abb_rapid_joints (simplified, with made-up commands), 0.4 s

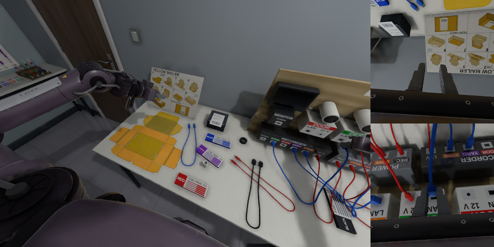R joints 72 66 -68 73 -53 -11 90, 676 -472 211, 64 -1 -77, 2 100 0, 14. L joints 74 93 -65 119 -46 -6 101, 553 352 314, 76 -20 -62, 26 97 0, 25. Torso joints 747. Base. Head 24 46. Camera 128 32 659, 63 28 -72, 41 -91 0
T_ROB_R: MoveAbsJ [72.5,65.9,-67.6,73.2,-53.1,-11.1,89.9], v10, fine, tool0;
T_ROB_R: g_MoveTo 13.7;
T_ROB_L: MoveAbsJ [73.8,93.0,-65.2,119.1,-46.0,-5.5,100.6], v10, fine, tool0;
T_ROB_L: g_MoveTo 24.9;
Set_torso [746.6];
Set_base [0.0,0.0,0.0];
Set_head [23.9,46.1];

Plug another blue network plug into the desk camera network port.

T_ROB_R: MoveAbsJ [72.5,65.7,-67.7,72.8,-53.2,-10.6,89.3], v10, fine, tool0;
T_ROB_R: g_MoveTo 0.0;
T_ROB_L: MoveAbsJ [73.7,92.9,-65.2,119.0,-46.0,-5.6,100.6], v10, fine, tool0;
Set_base [0.0,-0.2,0.0];
